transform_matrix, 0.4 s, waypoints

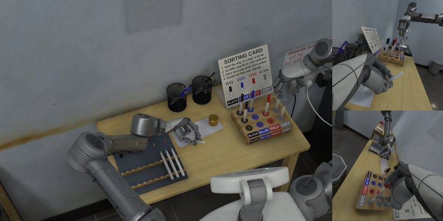R 549 -430 194, 0 1 -100, 35 94 1, 33, tips 15 26 134, 26 76 135, 6 75 135, -11 44 71. L 559 -56 62, -55 -46 -70, -53 84 -13, 4, tips 17 -42 133, 25 -62 136, 7 -63 134, -11 -40 65. Base. Camera -451 394 1602, 60 -20 -77, -35 -94 -3
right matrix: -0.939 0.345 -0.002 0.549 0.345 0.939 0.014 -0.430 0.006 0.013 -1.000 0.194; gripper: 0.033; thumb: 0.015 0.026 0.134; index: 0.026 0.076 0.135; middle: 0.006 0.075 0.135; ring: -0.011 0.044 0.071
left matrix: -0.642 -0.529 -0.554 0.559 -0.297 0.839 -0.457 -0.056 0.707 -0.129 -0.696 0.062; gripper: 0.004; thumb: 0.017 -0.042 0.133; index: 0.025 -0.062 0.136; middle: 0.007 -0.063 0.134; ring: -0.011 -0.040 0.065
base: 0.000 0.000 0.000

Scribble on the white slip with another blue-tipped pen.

right matrix: -0.939 0.345 -0.001 0.549 0.345 0.938 0.014 -0.430 0.006 0.012 -1.000 0.194; thumb: 0.014 0.027 0.134
left matrix: -0.640 -0.529 -0.557 0.536 -0.297 0.839 -0.456 -0.055 0.709 -0.126 -0.694 0.100; gripper: 0.000; thumb: 0.019 -0.068 0.121; index: 0.022 -0.046 0.129; middle: 0.006 -0.052 0.129
